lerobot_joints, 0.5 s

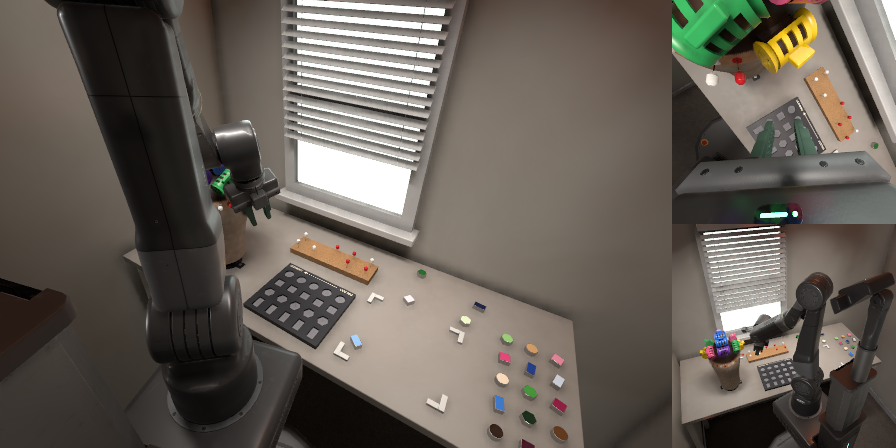R joints -27 7 123 -12 33 -14, 392 68 238, 33 4 -94, 73 -65 23, 28. Torso joints 433. Base. Camera -204 -259 672, 81 18 -56, 26 -96 6
{"j1.pos": -26.8, "j2.pos": 7.2, "j3.pos": 122.5, "j4.pos": -12.4, "j5.pos": 32.7, "j6.pos": -13.8, "grip.pos": 25, "t1.pos": 432.8, "forward.pos": 0.0, "left.pos": 0.0, "turn_left.pos": 0.0}

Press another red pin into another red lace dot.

{"j1.pos": -14.1, "j2.pos": 20.0, "j3.pos": 122.9, "j4.pos": -34.0, "j5.pos": 28.9, "j6.pos": -21.6, "grip.pos": 25, "t1.pos": 432.8, "forward.pos": 0.2, "left.pos": 0.1, "turn_left.pos": 0.0}
